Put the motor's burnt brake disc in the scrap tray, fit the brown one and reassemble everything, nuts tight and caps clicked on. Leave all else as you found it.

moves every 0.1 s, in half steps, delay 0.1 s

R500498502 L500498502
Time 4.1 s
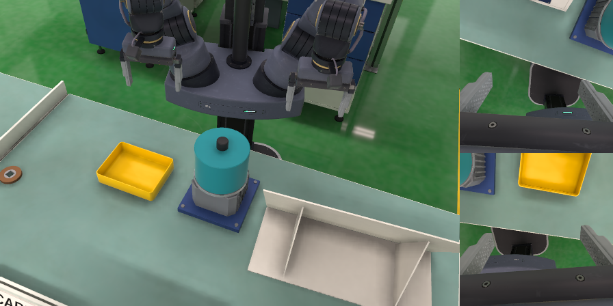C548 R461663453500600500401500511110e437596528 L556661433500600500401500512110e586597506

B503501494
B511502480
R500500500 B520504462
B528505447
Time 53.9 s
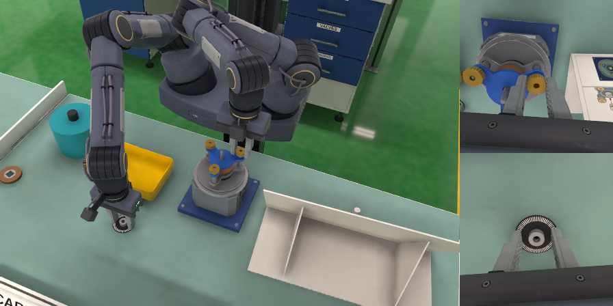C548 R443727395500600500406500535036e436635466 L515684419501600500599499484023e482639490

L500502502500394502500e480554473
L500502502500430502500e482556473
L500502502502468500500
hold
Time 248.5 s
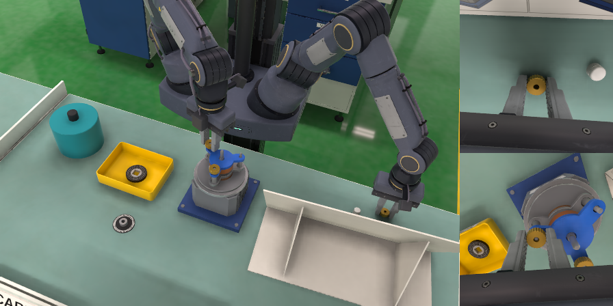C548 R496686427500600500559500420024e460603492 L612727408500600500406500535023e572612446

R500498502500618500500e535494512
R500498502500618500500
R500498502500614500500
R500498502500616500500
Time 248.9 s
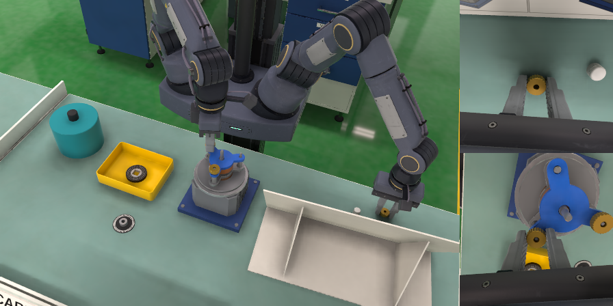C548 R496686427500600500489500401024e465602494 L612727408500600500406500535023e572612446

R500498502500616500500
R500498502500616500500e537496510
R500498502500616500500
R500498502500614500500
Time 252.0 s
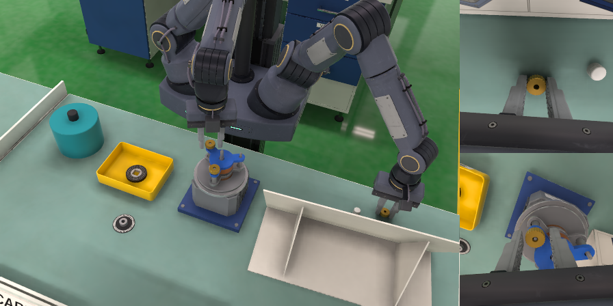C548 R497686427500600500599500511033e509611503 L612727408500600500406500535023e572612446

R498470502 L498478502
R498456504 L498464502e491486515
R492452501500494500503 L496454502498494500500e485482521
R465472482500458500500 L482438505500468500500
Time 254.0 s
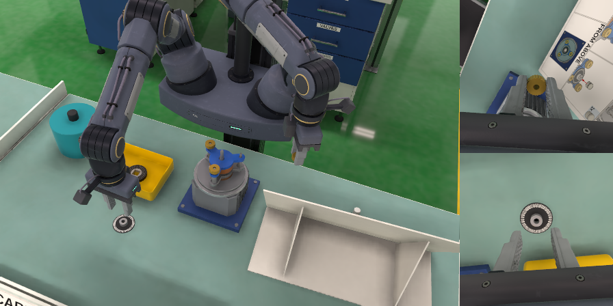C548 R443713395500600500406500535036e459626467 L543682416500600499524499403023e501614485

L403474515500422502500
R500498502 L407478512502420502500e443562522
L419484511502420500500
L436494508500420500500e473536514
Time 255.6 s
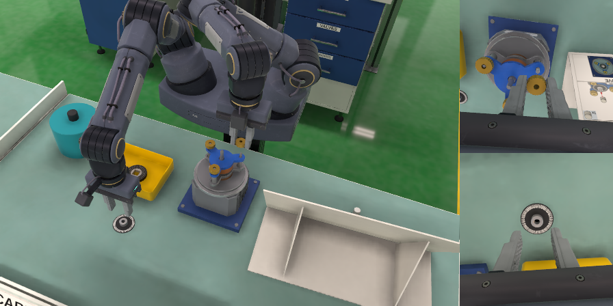C548 R444713395500600501406500535036e459626467 L515677420500600500595500468023e488629493

R500522504 L502504502
R500544504 L504510502
R500558504 L504518502
R498552502 L502520502
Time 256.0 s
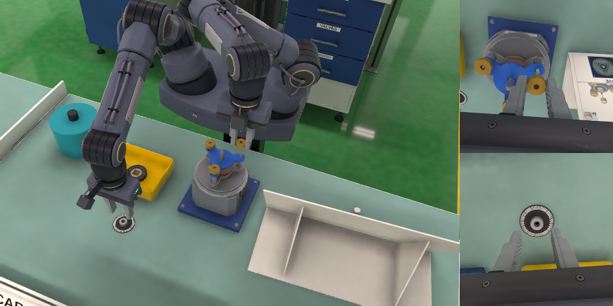C548 R444719395500600501406500534036e459628465 L515678420500600500595500468023e487630492

R500538502 L500520502
R500522502 L500520502
R502508502 L502520502
R500502502 L502520502
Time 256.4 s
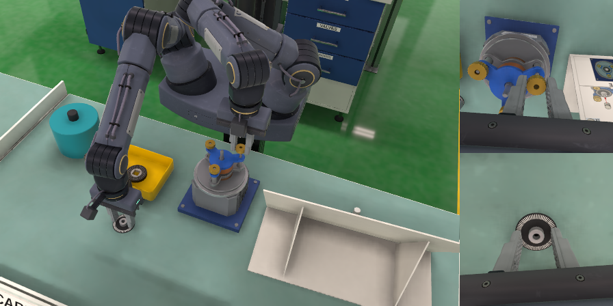C548 R443726395500600501406500535036e458631463 L515683420500600500595500468023e486631493

L502516502
L500512502
L500506502
hold
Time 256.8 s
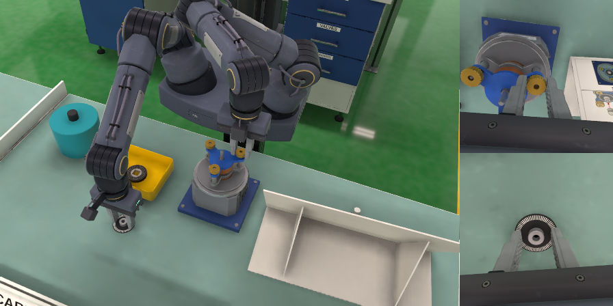C548 R443726395500600500406500534036e458631463 L515686420500600500595500468023e486632492

hold
L500504500500548500500
L500504500500594500500e523464509
L500504500498616500500
L500504500500618500500e533454510
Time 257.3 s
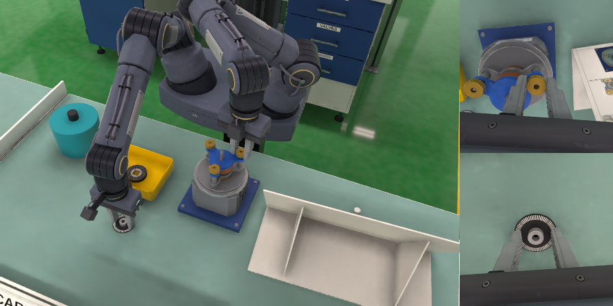C548 R443726396500600500406500535036e458631463 L515686420501600500573500432023e490625494

L500504500500618500500
L500504500500618500500
L500504502500616500500e544454505
L500504502500618500500
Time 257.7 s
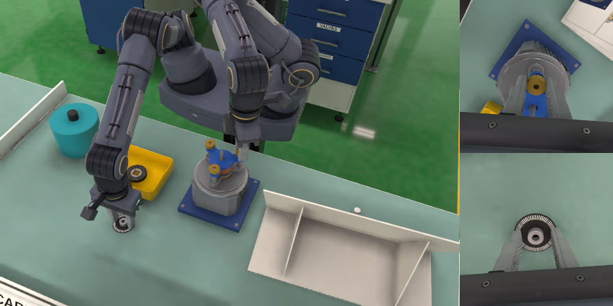C548 R443726396500600500406500535036e458631463 L515686420501600500499500400023e499615496

L500504502500618500500
L500504502500618500500e556454494
L500504502500616500500
L500504502500618500500e559460488
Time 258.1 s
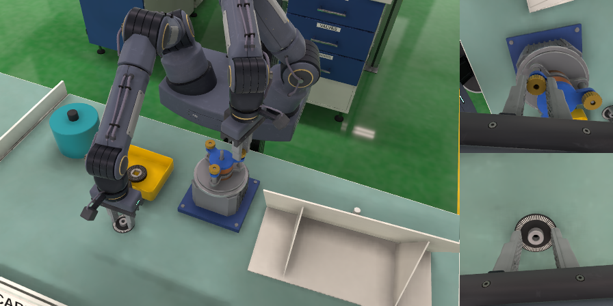C548 R443726395500600500406500535036e458631463 L515686420501600500425500434023e510606495

L500504502500618500500
L500504502500620500500e563468482
L500504502500616500500
L500504502500618500500
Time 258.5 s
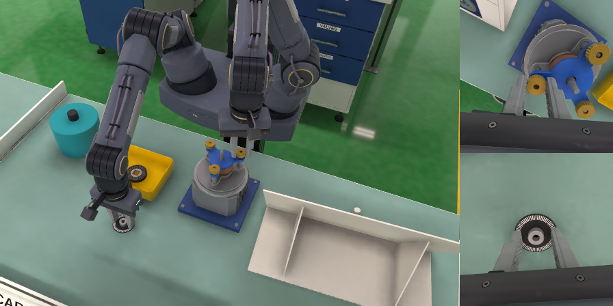C548 R443726395500600500406500535036e458631463 L515686420500600500401500512023e524598493

L500504502500618500500e560478474
L502504502500618500500
L502504502500616500500
L502504502500616500500e550492475
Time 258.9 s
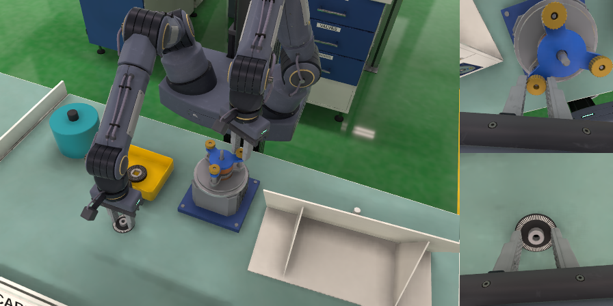C548 R443726395500600500406500535036e458631463 L515686420500600500443500582023e537594488

L502504502500616500500
L502504502500618498500
L502504502500618500500e538498475
L502504502500618500500
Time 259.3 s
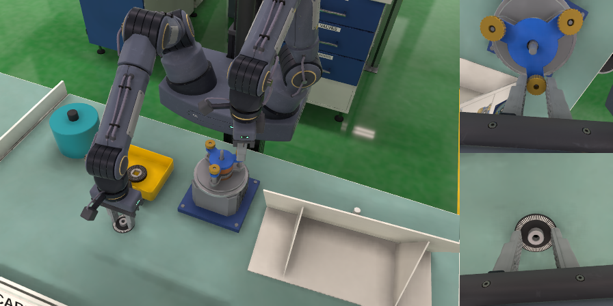C548 R443726395500600500406500535036e458631463 L515686420500600500522500597023e547593483

L502504502500616500500
L502504502500616500500e527502482
L502504502500618500500
L502504502500616500500
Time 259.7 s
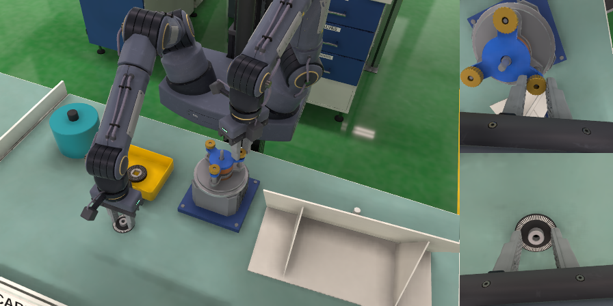C548 R443726395500600500406500535036e458631463 L515686420500600500588500548023e553593480

L502504502500616500500
L502504502500608500510e513504487
L502504502500572500507
hold
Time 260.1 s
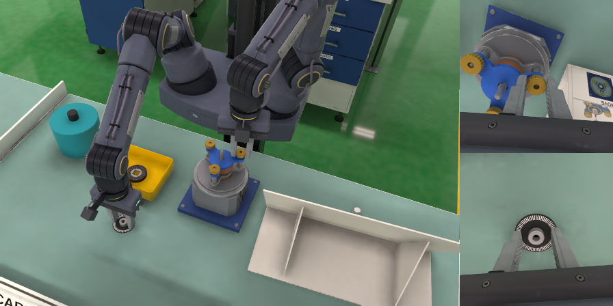C548 R443726395500600501406500535036e458631463 L515686420500600500596500473023e557594477

hold
hold
hold
L500498502500492500500
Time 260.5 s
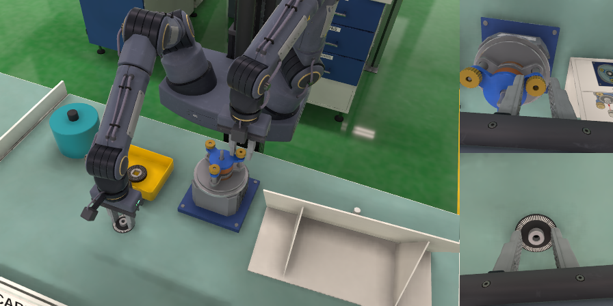C548 R443726395500600501406500535036e458631463 L515686420500600500595500468030e557594477

L500498502500454500500
L500498502500412500500
L500498502498392500500e477496512
L500498502498384500500
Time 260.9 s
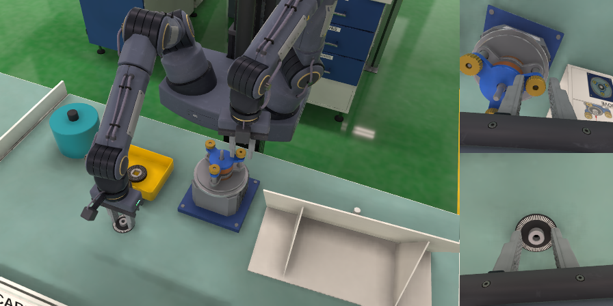C548 R444726395500600501406500535036e458631463 L515686420500600500600500509030e555594479

L498498502500384500500
L500500502500384500500e465500514
L500500502500386500500
L500498502500388500500
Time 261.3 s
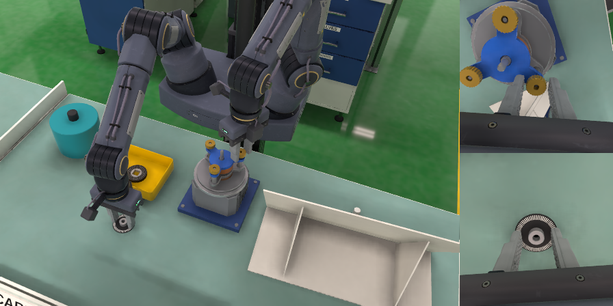C548 R443726395500600501406500535036e458631463 L515686420500600500560500580030e549593482

L500498502500384500500e457504519
L500498502500386500500
L498498502500386500500
L500498502500384500500e445510520
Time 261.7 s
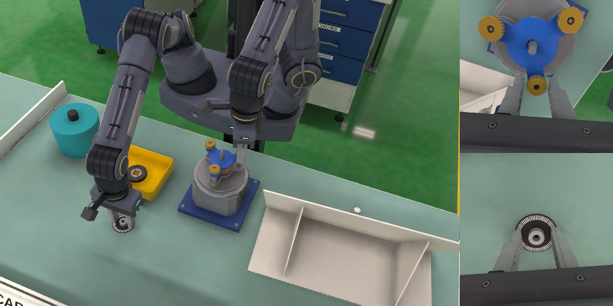C548 R443726395500600501406500535036e458631463 L515686420500600500482500598030e541594486

L500500502500384500500
L500500502500386500500e437516520
L500498502500388500500
L500498502500386500500e433524519
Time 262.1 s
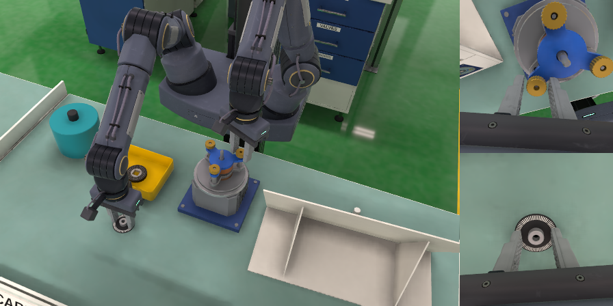C548 R443726395500600501406500535036e458631463 L515686419500600500415500553030e528597491

L500498502500384500500
L500500502500384500500e431532513
L500500502500384502500
L502500504500386502500e434540508
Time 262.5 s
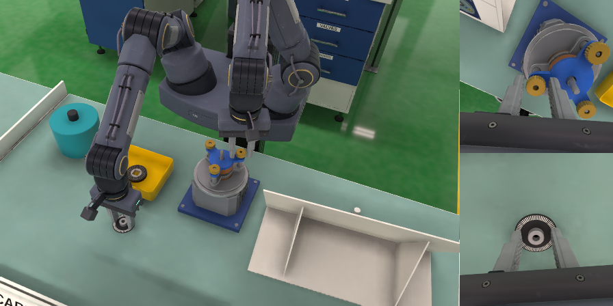C548 R443726395500600501406500535036e458631463 L515686420501600500404501473030e514603495

L502498502500386500500
L500498502500386500500
L500500502500386500500
L502500502500386500500e444550496
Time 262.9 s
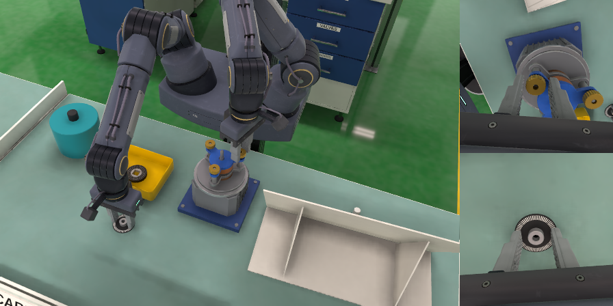C548 R443726395500600501406500535036e458631463 L515686420500600500455500411030e502612496

L500500500500386500500
L500500502500396502500
L502500502500432502500e474532494
L502498502
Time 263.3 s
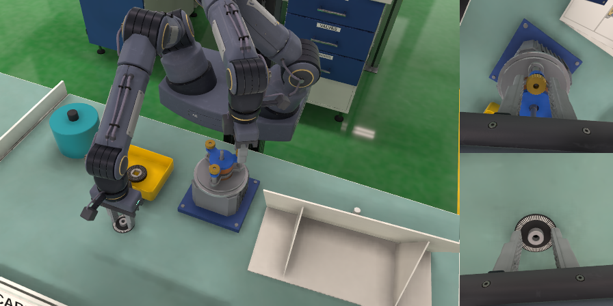C548 R443726395500600501406500535036e458631463 L515686420500600500531500405030e493621495

L500498502500496500500
R502498502500500500464 L500498502500500500469
hold
hold
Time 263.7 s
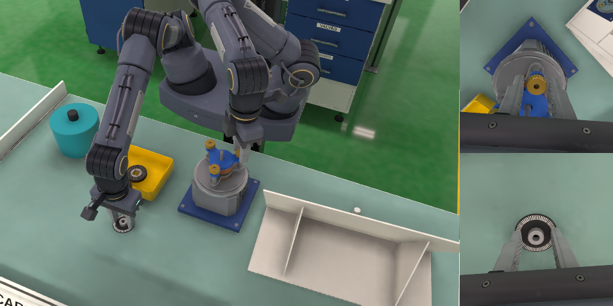C548 R444726395500600501406500535036e458631463 L515686420500600500536500407030e493621495

hold
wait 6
L504500502
hold
hold
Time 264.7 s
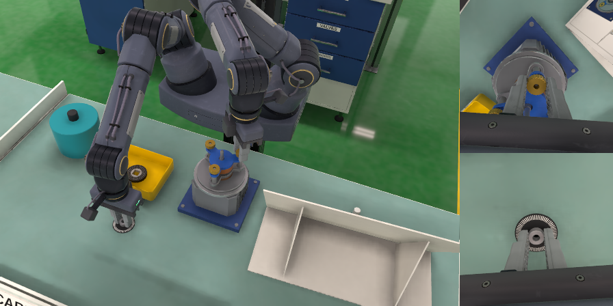C548 R443726395500600501406500535018e458631463 L515686420500600500535500406023e493621495

L504502502500544500500
L504502502500590500500
L504502502500612500500e544452503
L504502502500610500500
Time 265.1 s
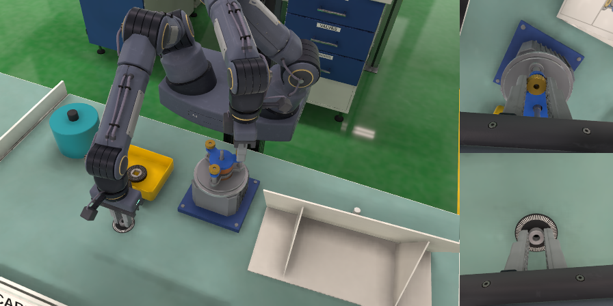C548 R443726396500600501406500535018e458631463 L515686420500600500486500401023e499615496

L504502502498612500500
L506502500498610500500e554458496
L504502500500612500500
L504502500500612500500
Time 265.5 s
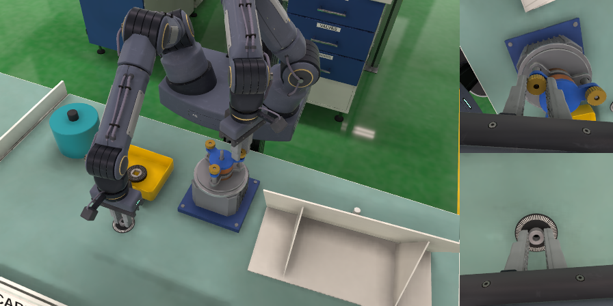C548 R443726396500600501406500535018e458631463 L515686420500600500419500441023e511606495

L504502500498612500500e559464488
L504502500498610500500
L504502500500610500500
L504502500500612500500e561476480
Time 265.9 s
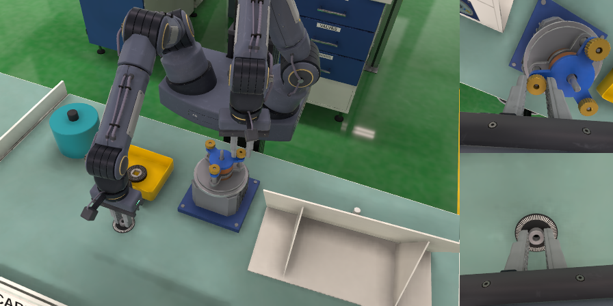C548 R444726396500600501406500535018e458631463 L515686420500600500402500518023e524598492

L504502500498610500500
L504502500498612500500
L504502500500612500500e555486476
L504502500500610500500
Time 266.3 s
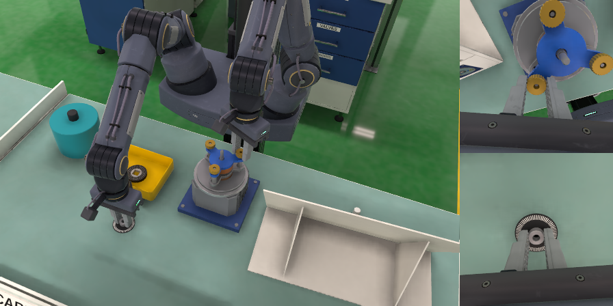C548 R444726395500600501406500535018e458631463 L515686420500600500444500583023e536595488

L502502500500612500500
L502502500500612500500e543494477
L502502502500612500500
L502502502500612500500
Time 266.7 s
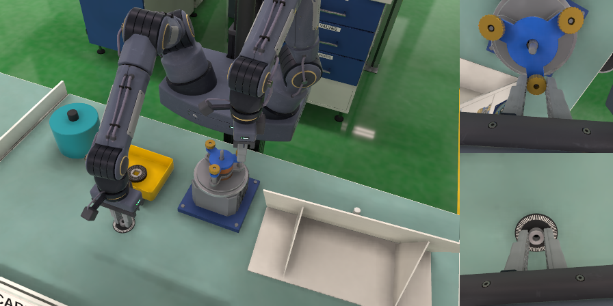C548 R444726395500600501406500535018e458631463 L515686420500600500521500598023e546593484

L502502502500612500500e533500482
L502502502500612500500
L502502502500612500500
L504502504500612500500e523502484
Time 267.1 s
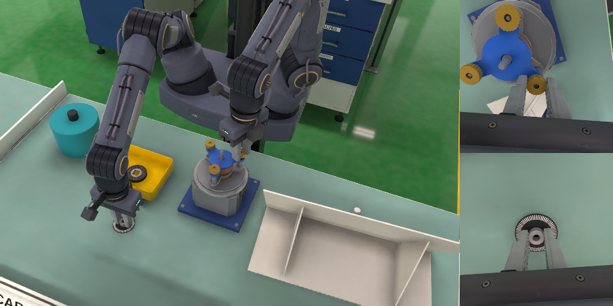C548 R444726395500600501406500535018e458631463 L515686419500600500585500553023e553593480

L504502504500612500500
L504502504500610500500
L504502504500596500500
L504502504500578500500
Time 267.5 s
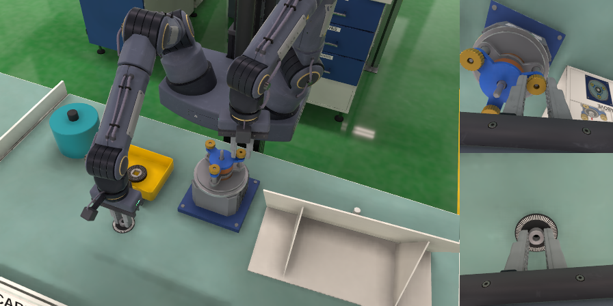C548 R443726395500600501406500535018e458631463 L515686419500600500598500480023e557594477

L504502504500570500500
L504502504502556500500e532508474
L506504504502540500500e547514461
L506504504502528500500e553518456
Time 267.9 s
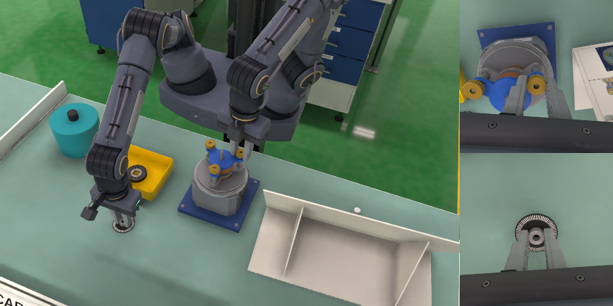C548 R444726395500600501406500535018e458631463 L515686419500600499582500442023e564595473

L506504504502526500500e551524454
L506504504502526498500e551528452
L506504506502526498500e551534448
L506504506502526498500e553538446
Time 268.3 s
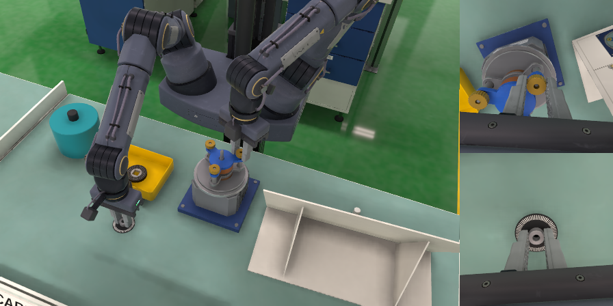C548 R444726395500600501406500535018e458631463 L515686419500600499569500428023e574601464

L506504506502526498500e550544443
L506504506502530498500e552556434
L506504506502534498500e557578420
L506504506502536498500e554598408
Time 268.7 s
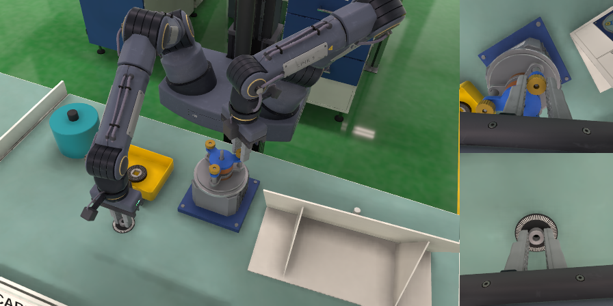C548 R444726395500600501406500535018e458631463 L515686419500600499551499414023e585612451

L506504506502538498500e544618403
L506504506502540498500e529646394
L506504506502538498510e507672391
L506504504502524500508e493634424
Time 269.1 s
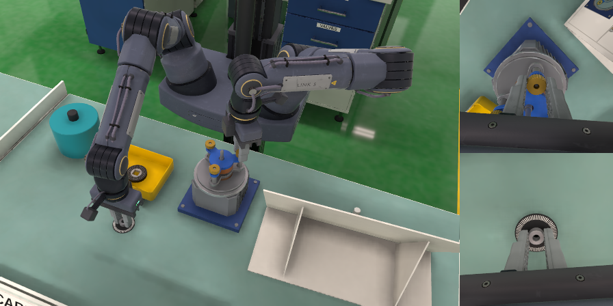C548 R444726395500600501406500535018e458631463 L515686419500600499526499403023e591639431

hold
hold
hold
hold
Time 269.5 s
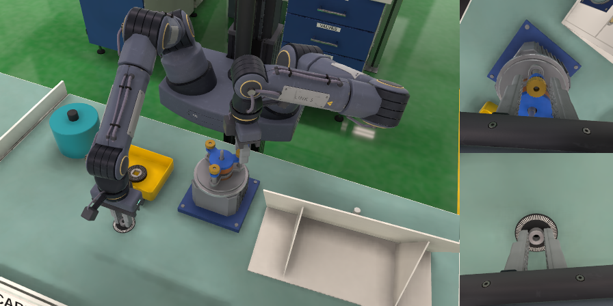C548 R444726395500600501406500534018e459631463 L516686420500600499522499402031e591647427

L500498502500496500500
L500498502500462500500
L500498502500418500500e503474512
L500498502500390498500e504446528
